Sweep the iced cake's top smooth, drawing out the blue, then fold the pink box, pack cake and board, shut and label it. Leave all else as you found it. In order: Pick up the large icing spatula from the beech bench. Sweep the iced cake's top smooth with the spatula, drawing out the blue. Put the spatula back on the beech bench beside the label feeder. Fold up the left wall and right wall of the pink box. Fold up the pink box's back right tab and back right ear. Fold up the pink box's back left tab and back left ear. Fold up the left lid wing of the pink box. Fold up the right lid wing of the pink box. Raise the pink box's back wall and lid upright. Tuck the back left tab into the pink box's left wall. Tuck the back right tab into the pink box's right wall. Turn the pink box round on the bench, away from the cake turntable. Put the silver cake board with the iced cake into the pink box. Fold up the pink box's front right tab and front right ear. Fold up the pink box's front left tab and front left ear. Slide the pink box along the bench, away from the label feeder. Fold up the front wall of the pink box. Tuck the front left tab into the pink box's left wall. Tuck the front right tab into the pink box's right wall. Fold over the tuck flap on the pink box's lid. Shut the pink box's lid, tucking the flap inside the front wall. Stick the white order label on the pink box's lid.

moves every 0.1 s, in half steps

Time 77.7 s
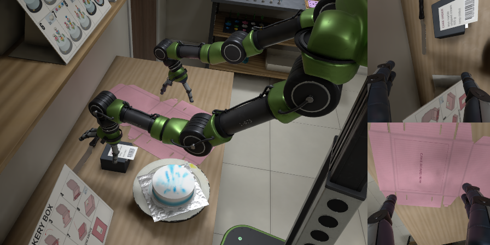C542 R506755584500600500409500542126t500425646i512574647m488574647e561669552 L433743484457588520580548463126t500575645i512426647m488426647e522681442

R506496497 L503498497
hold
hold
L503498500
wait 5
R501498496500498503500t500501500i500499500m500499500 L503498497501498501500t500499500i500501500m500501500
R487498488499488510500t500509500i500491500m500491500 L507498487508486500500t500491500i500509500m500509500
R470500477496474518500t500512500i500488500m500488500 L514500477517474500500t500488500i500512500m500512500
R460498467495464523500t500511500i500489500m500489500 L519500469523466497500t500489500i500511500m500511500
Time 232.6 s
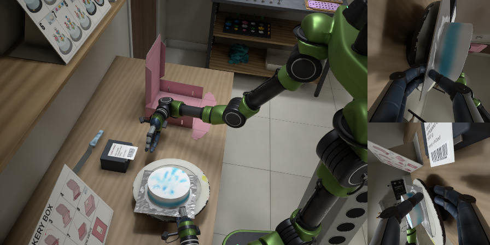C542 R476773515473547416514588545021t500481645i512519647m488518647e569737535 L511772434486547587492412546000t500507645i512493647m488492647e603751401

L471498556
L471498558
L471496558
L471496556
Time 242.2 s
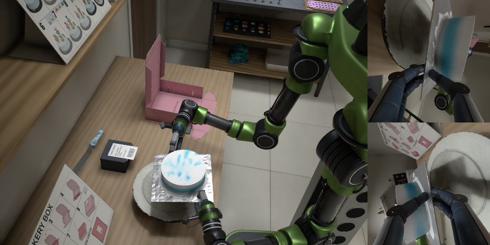C542 R501753486475547415514588545000t500492644i512507646m488506646e600750518 L526753436484547587492412546000t500507645i512491646m488493647e619751406

B499496499
B499495499
B499494498
B499493498
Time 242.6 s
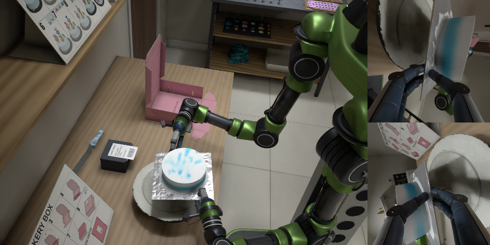C542 R501753489474547416514588545000t500492644i512507646m488507646e601750520 L527753439484547587492412546000t500507645i512491646m488493647e619751408

B499493498
B498492498
B498491497
R504496500 Lt500486494i500522488 B498490497
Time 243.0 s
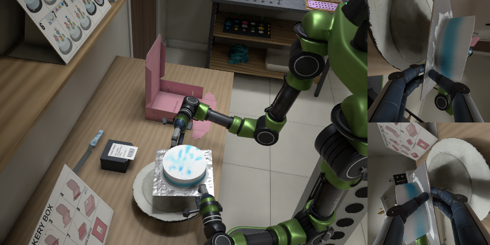C542 R502753494474547416514588545000t500492644i512507646m488507646e602750524 L527753443485547587492412546000t500507645i512491646m488493647e620751412

B498490497
B498490498
B498490498
L502498498 B498490497
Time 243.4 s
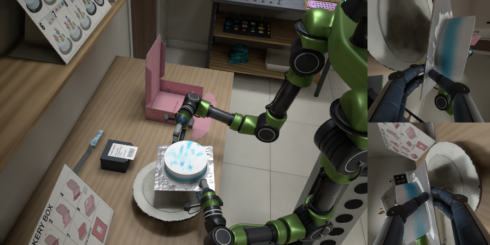C542 R504753499473547416514588545000t500492644i512507646m488507646e604750529 L528753449486547587492412546000t500507645i512492646m488493647e620751416

B498490497
B498490497
B498490497
B499490497
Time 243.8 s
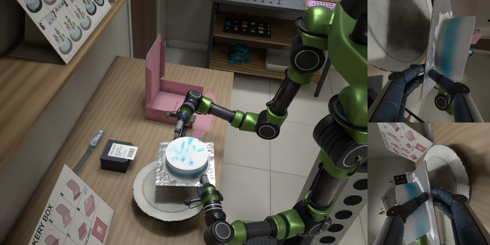C542 R505753505472547416515588545000t500492644i512507646m488507646e605750533 L529753454487547587493412546000t500507645i512492646m488493647e621751421

B499491498
B498491498
B498492498
Li500522487m500522487 B499493498
